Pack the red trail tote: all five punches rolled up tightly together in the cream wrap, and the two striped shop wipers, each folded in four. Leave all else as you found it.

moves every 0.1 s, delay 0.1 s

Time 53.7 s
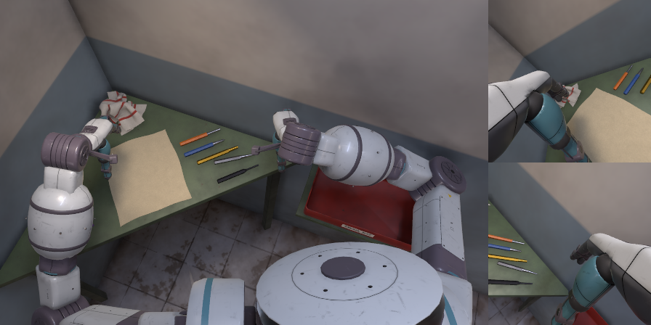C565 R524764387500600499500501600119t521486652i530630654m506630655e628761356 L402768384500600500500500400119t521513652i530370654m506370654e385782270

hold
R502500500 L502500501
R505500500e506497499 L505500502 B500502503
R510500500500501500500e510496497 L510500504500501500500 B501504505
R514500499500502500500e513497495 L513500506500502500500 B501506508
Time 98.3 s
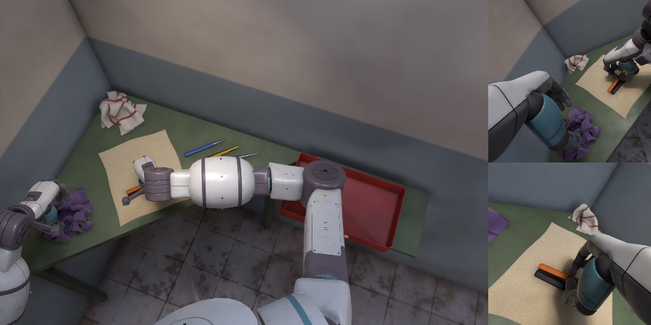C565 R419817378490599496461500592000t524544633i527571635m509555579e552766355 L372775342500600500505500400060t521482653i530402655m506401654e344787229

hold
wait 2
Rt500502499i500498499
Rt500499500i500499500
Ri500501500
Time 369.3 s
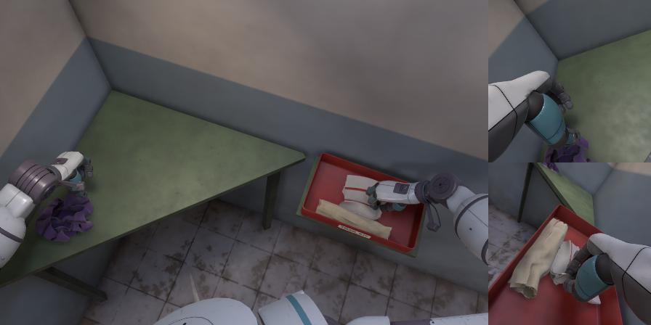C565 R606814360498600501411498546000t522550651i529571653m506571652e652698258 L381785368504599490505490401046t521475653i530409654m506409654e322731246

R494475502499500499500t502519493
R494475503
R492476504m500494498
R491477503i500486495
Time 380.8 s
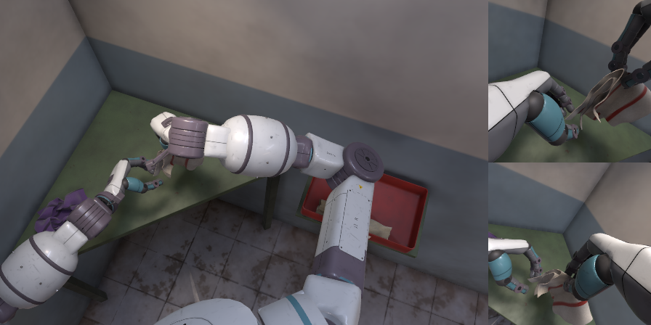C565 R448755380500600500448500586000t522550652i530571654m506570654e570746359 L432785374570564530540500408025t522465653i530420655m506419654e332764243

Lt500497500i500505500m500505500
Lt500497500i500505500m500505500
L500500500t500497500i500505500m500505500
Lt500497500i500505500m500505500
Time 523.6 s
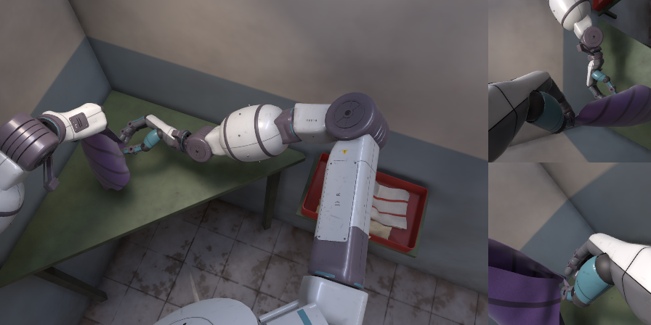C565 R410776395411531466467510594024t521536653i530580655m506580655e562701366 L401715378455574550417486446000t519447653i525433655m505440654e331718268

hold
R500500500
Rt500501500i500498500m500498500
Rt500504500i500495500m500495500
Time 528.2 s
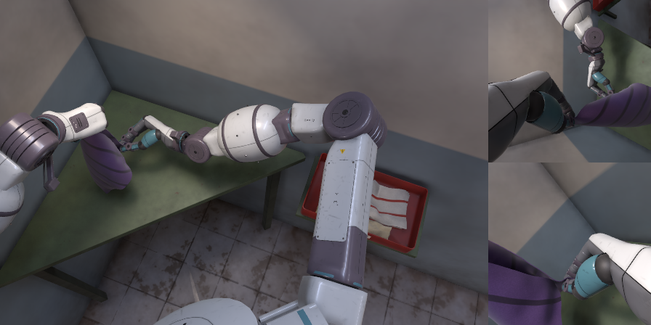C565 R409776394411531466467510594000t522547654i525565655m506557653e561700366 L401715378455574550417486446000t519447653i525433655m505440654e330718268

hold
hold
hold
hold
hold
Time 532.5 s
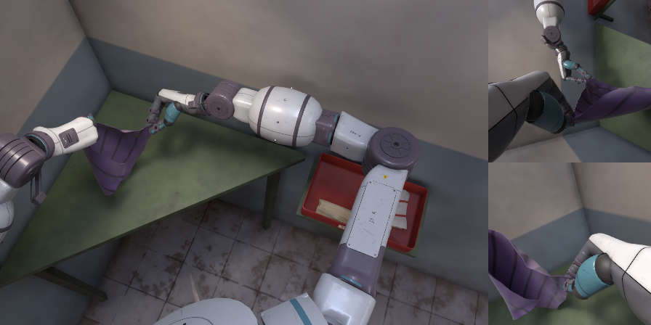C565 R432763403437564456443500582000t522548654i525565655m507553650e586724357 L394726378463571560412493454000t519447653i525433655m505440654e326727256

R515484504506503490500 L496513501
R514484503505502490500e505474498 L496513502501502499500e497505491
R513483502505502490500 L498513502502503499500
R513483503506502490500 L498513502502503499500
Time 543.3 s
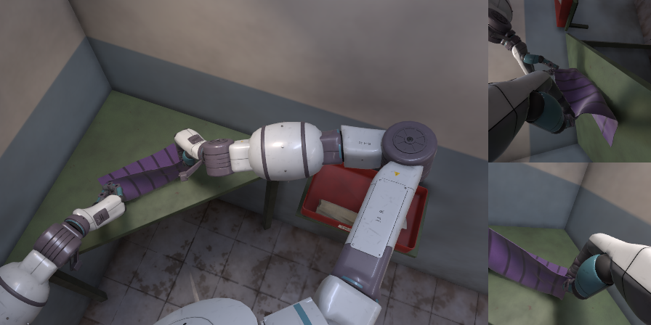C565 R452787387479598498454492588000t522548653i525566655m507553650e592713355 L397786360470562573408500462000t520447653i525433655m505441654e325761219

R491506511495499495500 L492505510494499498500
R492506512496499495500 L492505511494499498500
R492506513496500495500 L493506512493498497500
R492507513497500495500 L492506513493498497500
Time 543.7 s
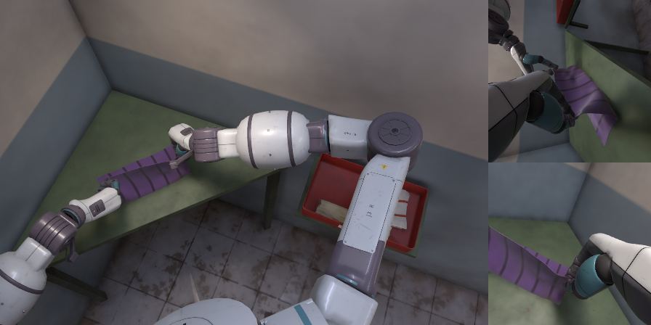C565 R449790392486599491452502588000t522548653i525566655m507553650e584710359 L394789364471569567408500461000t520447653i525433655m505441654e326759224

R492508513497499495500 L492507513493499497500
R492508514497499496500 L492507513493499497500
R491508514497499496500e481496507 L492507513493499497500
R492508513498499496500 L493508513494499497500
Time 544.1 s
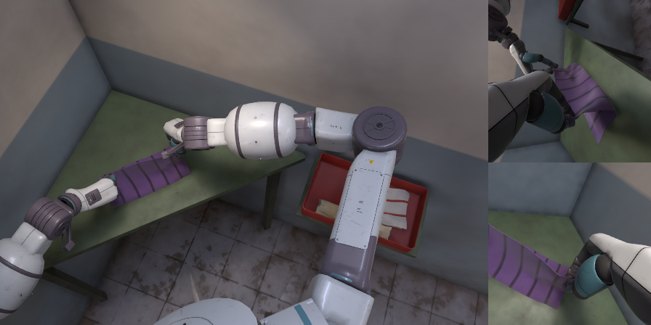C565 R446793397493599486452509587000t522548653i525566655m507553650e576709362 L391792369473576559409500459000t520447653i525433655m505441654e326759230

R492508512498499496500 L493508513494498497500
R494510511498500496500 L493510511494498497500
R494510510498500496500 L494508511494499498500
R495510509498499497500 L494509510494499498500
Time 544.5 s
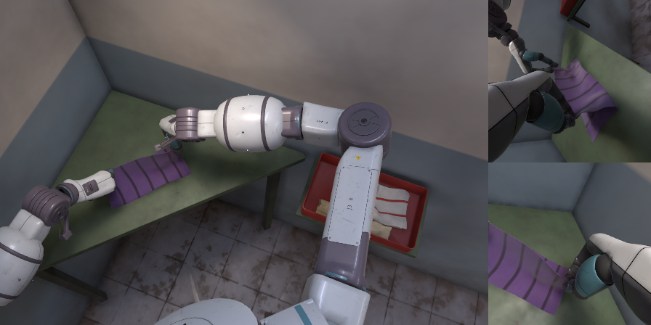C565 R443797402499598482452515586000t522548653i525566655m507553650e568709365 L388796374476582551410500457000t520447653i525433655m505441654e328759236

R495511508499499497500 L495510510495499497500
R496511508499499497500 L495511509495498497500
R495512508499499497500 L494510509495498498500
R495512508499499497500 L495510509495499498500
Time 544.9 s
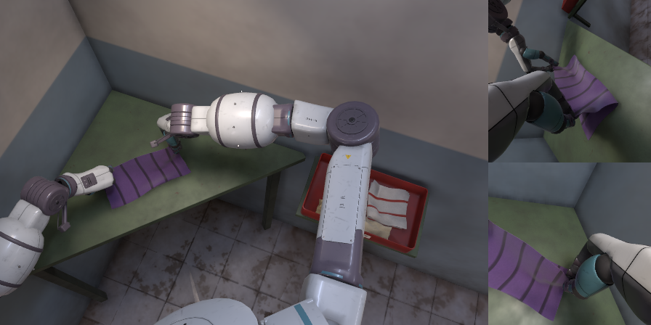C565 R441801405503598480451519585000t522548653i525566655m507552650e562710366 L386800378478587544411500455000t520447653i525433655m505441654e330760241

R496511508499499497500e485501504 L495511509495499497500
R496511507499499497500 L495511508495499497500e503500511
R497511506499500497500 L496511506495499498500
R497510504499500497500 L497509505496499498500
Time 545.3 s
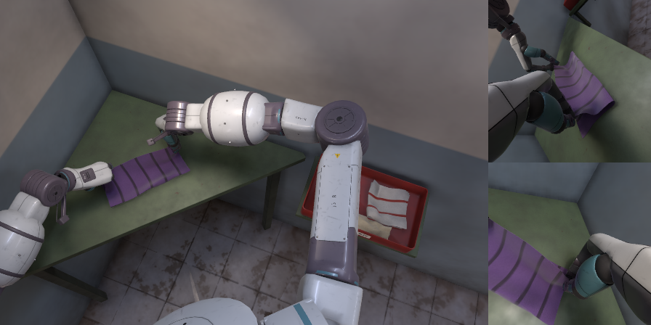C565 R439806408508597478451523584000t522548653i525566655m507552650e556712368 L384805381481591538411500454000t520447653i525433655m505441654e331761246

R498512503499499496500 L498512504495499498500
R498511503 L496510505496499498500
R497509503500500497500 L497508504497499498500
R499507502500500498500 L498507502498499499500
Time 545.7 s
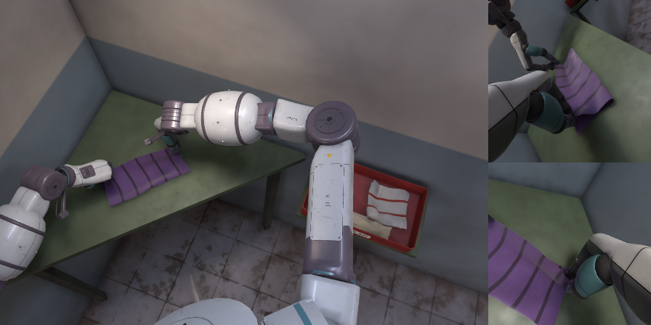C565 R439810409512596477451526583000t522548653i525566655m507552650e551713368 L383810382483593532412500453000t520447653i525433655m505441654e333762249

R499503501 L499503501
R500502501 L499501501499500500500
L500500500
hold
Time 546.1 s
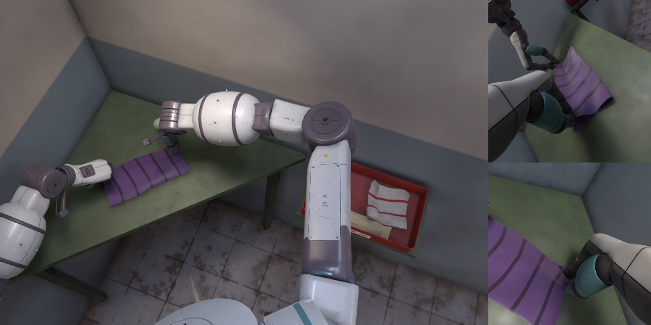C565 R438812410514596477452527583000t522548653i525566655m507552650e549714369 L383811383484594530412500453000t520447653i525433655m505441654e334762250

L500501500
hold
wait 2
R500502501 L500502500
R499504502 L499504500
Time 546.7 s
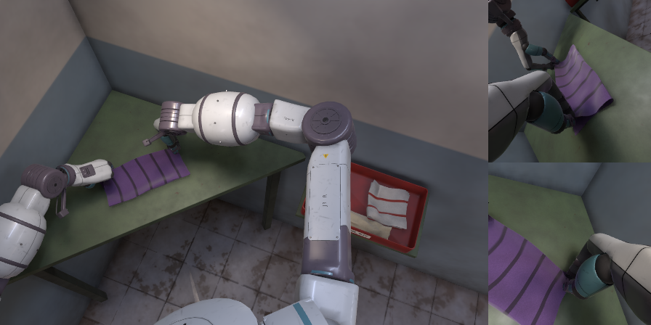C565 R438812410514596477452527583000t522548653i525566655m507552650e549714369 L383811383484594530412500453000t520447653i525433655m505441654e334762250

R499505503 L499505500
R499503503 L499504500
R499502503t502520492i504484493m500505501 L499503499t504482492i504515494m501503497
R499500502t500511497i504492497m499509503 L498501498t502492497i504510497m500499499
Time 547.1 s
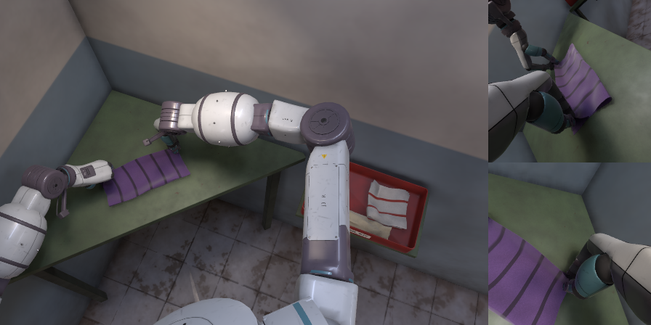C565 R438813411514596477452527583000t522548653i525566655m507553650e548715369 L383813383484594530412500453000t520447653i526433655m505441654e334763250

R499500502t499499500i503502499m499512504 L497500498t501504500i502500499m500492500
R498499503t498500501i501500499m499510504 Lt500502500i500501499m500495501
Rt498496500i501502498m500510502 L498500499t500505500i500498499m500492501
R499499502t499498500i501500499m500504501 L497500499m500496500
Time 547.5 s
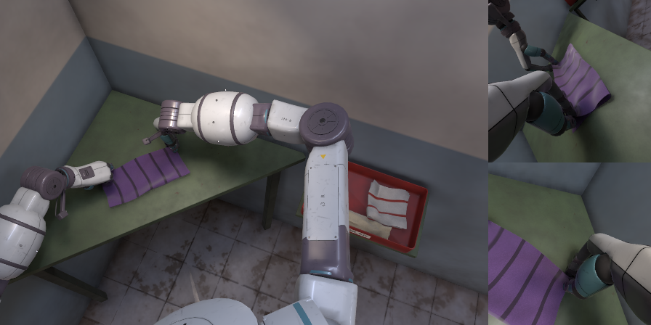C565 R437813412514596477452527583000t522548653i530568655m506564654e548716369 L382813382484594530412500453000t521450653i529433655m506434654e334763249

R499499503t500495500i500504500m500505500 L497500498t500506500i500495499m500495500
R498499503t500494500i500506501m500506500 L498500498t500507500i500493500m500494500
R498499502t500491500i500509501m500509500 L498500499t500509500i500490500m500491500
R499498502t500490500i500510500m500510500 L497499499t500510500i500490500m500490500
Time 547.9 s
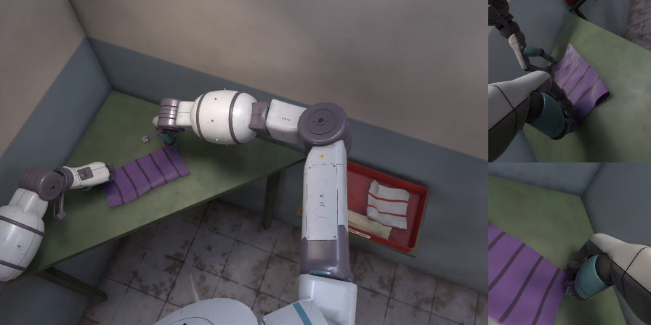C565 R437813413514596477452527583008t521544654i530572654m506572655e547716369 L381813382484594530412500453008t521457653i530428654m506428654e333763249

R499492503 L498495500i500493500
R499485502t501501500i500499500m500499500e498490501 L499489500
R500477501500498500500t501500500i499500500m501500500 L499482500
R500474498500495501500t500499500i500501500m500501500 L498478499
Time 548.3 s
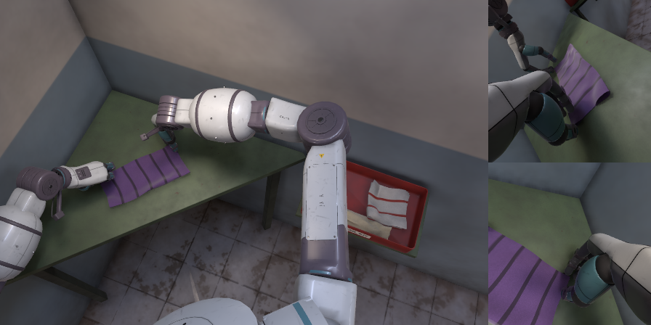C565 R436810414514596477452527583025t521535653i530581655m506581655e547714369 L380811382484594530412500453027t521466653i530418654m506418654e333762248

R502478495501492502500t500494500i500506500m500506500 L499477495501499501500
R502483491502489502500t500499500i500501500m500501500 L500478490502499501500
R503487489503487503500t500497500i500502500m500503500 L500480486503499502500e490489485
R503486488503487503500t500499500m500501500 L500480484503498502500
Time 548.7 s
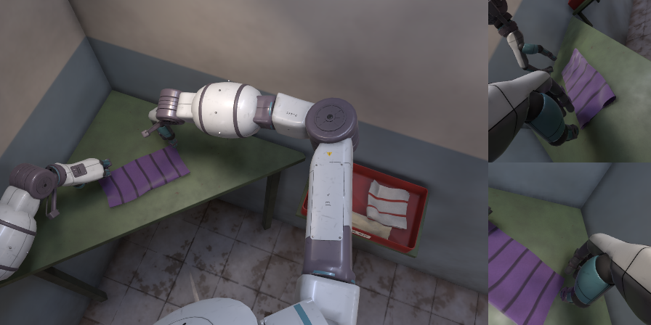C565 R437801412514597480442524578031t521533653i530583655m506583655e551710368 L380802379482593531412500452028t521466653i530418654m506418654e331759246

R503487489502487503500t500495500i500505500m500505500 L500480484503498502500
R503487489502487503500t500499500i500501500m500501500e517493496 L500480484503498501500
R503487490502487504500t500497500i500503500m500503500 L500480484503498501500
R503486490503487504500t500499500i500501500m500501500 L500481484503498502500
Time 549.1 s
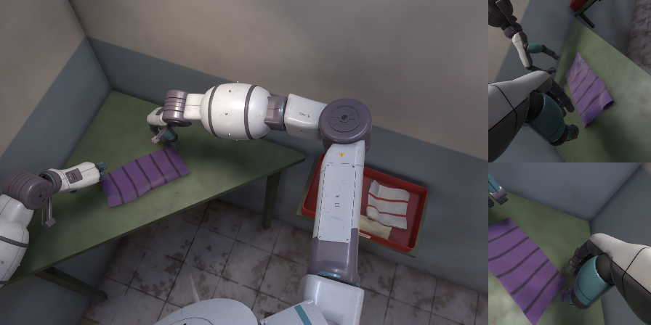C565 R438796408513598487427518566036t521530653i530586655m506587655e558708367 L379793373479591535414500449028t521466653i530418654m506418654e327755240

R503487489502487503500t500496500i500504500m500504500 L501481484503499502500
R503487489502487503500t500499500i500501500m500501500 L500481484503499502500
R503487489502486503500t500496500i500503500m500503500 L500480484503498501500
R503488489502487503500t500499500i500501500m500501500 L500481485503498501500
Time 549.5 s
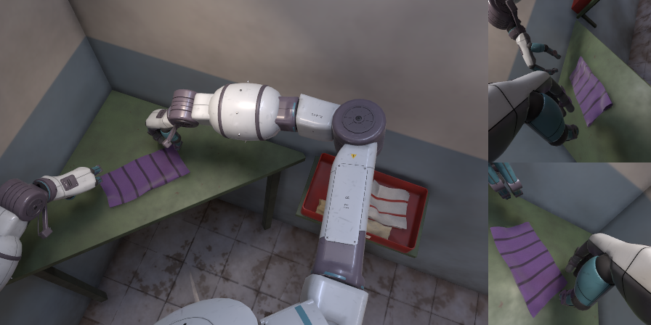C565 R439790404510599493415512552041t521527653i530589655m506589655e565707365 L379785367476589539415500448028t521466653i530418654m506418654e324751233

R503489492502490503500t500496500i500504500m500504500 L500484488503499501500
R502493494501493502500t501493500i500507500m500506500 L500489491502499501500
R501497497500496501500t501492500i500507500m500507500 L500495495
Ri500505500
